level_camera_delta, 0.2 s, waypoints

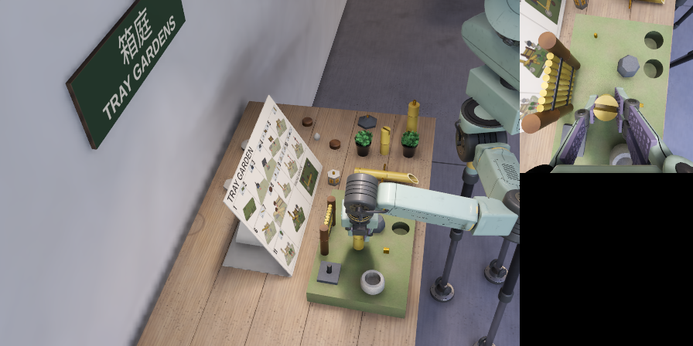R 141 1129 932, 5 94 35, 99 0 -14, 26. Base. Camera 2091, -7 69 72, 100 10 0

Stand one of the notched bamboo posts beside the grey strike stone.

R500505500500500500474 B500500500
